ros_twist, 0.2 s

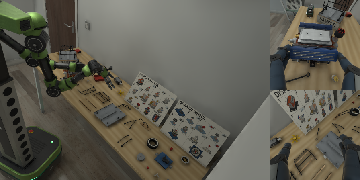R 401 -606 260, 30 -57 -77, -88 -47 0, 126, tips 0 -75 146, 12 74 147, -12 74 147. L 529 -166 132, 29 71 -64, 93 -38 0, 120, tips 0 67 146, 12 -70 146, -12 -70 146. Base. Camera -744 -1130 1153, 77 22 -60, 38 -91 16

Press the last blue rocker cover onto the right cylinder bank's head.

right_twist: {linear: {x: 0.000, y: 0.000, z: 0.000}, angular: {x: 0.00, y: 0.00, z: 0.00}}
right_gripper: {position: 0.126}
right_thumb: {thumb_x: 0.000, thumb_y: 0.000, thumb_z: 0.000}
right_index: {index_x: 0.000, index_y: 0.000, index_z: 0.000}
right_middle: {middle_x: 0.000, middle_y: 0.000, middle_z: 0.000}
left_twist: {linear: {x: 0.004, y: 0.018, z: -0.025}, angular: {x: 0.00, y: 0.00, z: 0.00}}
left_gripper: {position: 0.105}
left_thumb: {thumb_x: 0.000, thumb_y: -0.015, thumb_z: 0.000}
left_index: {index_x: 0.000, index_y: 0.015, index_z: 0.004}
left_middle: {middle_x: 0.000, middle_y: 0.015, middle_z: 0.005}
cmd_vel: {linear: {x: 0.000, y: 0.000}, angular: {z: 0.00}}
